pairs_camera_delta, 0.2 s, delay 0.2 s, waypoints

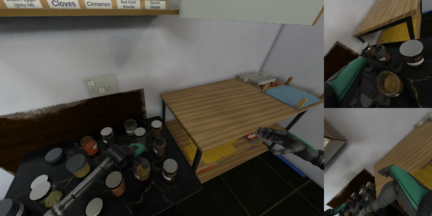R 435 131 505, -97 1 24, 18 -61 77, 96, tips 15 -13 123, 21 104 125, 4 106 125, -13 107 121, -28 104 102. L -108 269 640, 0 79 61, -39 57 -73, 96, tips 15 14 122, 21 -108 123, 4 -108 125, -12 -109 121, -28 -106 101. Base. Head 0 36. Camera 1404, 0 -79 -62

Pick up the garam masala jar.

R: position x=+0 y=+0 z=+0 thumb thumb_x=+0 thumb_y=+0 thumb_z=+0 index index_x=+0 index_y=+2 index_z=-1 middle middle_x=+0 middle_y=+2 middle_z=+0 ring ring_x=+0 ring_y=+1 ring_z=+0 little little_x=+0 little_y=-1 little_z=+0 | L: position x=-1 y=+34 z=+27 rotation rx=+0.2 ry=+0.1 rz=-0.1 thumb thumb_x=+0 thumb_y=+0 thumb_z=+0 index index_x=+0 index_y=+0 index_z=+0 middle middle_x=+0 middle_y=+1 middle_z=-1 ring ring_x=+0 ring_y=+0 ring_z=+0 little little_x=+0 little_y=+0 little_z=+0 | base forward=+0 left=+0 turn_left=+0.0
